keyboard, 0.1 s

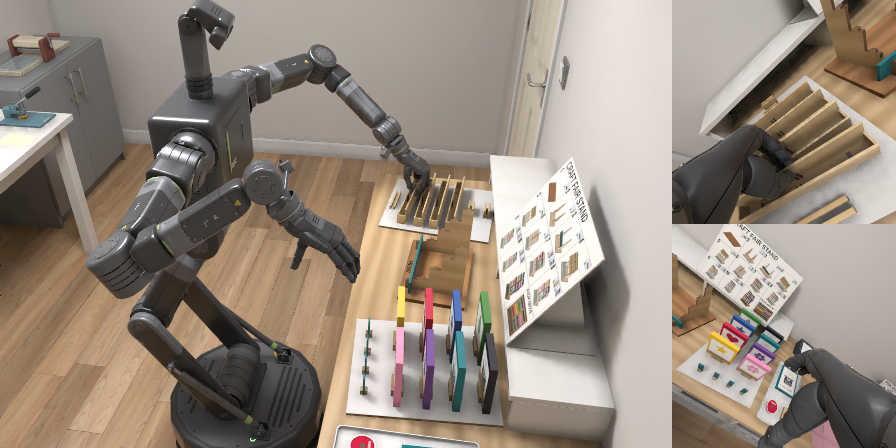R -31 766 956, 0 100 0, 99 0 -16, 96, tips 15 -12 123, 21 106 124, 4 106 125, -13 107 122, -28 104 102. L 246 1068 1727, 0 100 0, -96 0 29, 0, tips 15 -39 124, 23 -53 125, 6 -54 125, -10 -40 61, -21 -39 55. Base. Camera 1128, -1 57 82, 100 1 0

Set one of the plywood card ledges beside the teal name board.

L> r2
